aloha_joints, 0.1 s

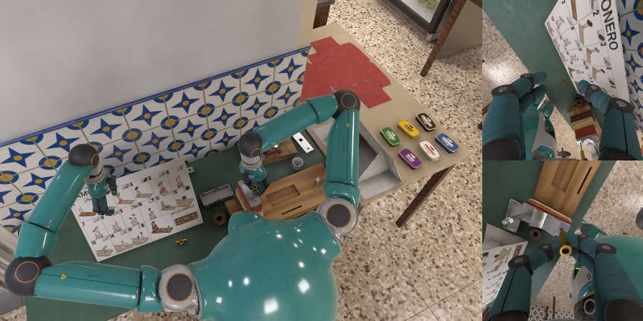R joints 116 60 -81 131 -64 83 63, 278 -106 285, -5 -5 -100, -86 -50 6, 6, tips 0 -11 145, 12 11 146, -12 12 146. L joints 118 92 -91 109 -66 94 10, 392 336 343, 0 1 -100, 86 -51 0, 47, tips 0 33 145, 12 -32 146, -12 -32 146. Torso joints 481. Base. Camera -273 183 1336, 52 -23 -82, -41 -91 -1
[2.052, 1.601, -1.593, 1.908, -1.155, 1.638, 0.181, 0.38, 0.000, 0.033, 0.145, 0.012, -0.032, 0.146, -0.012, -0.032, 0.146, 2.029, 1.053, -1.408, 2.289, -1.111, 1.448, 1.091, 0.05, 0.000, -0.011, 0.145, 0.012, 0.011, 0.146, -0.012, 0.012, 0.146, 0.481, 0.000, 0.000, 0.000]

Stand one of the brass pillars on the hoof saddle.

[2.052, 1.601, -1.593, 1.908, -1.155, 1.638, 0.180, 0.37, 0.000, 0.033, 0.145, 0.012, -0.032, 0.146, -0.012, -0.032, 0.146, 1.973, 1.027, -1.447, 2.318, -1.202, 1.401, 1.127, 0.00, 0.000, -0.002, 0.141, 0.012, 0.004, 0.143, -0.012, 0.004, 0.143, 0.481, 0.000, 0.000, 0.000]
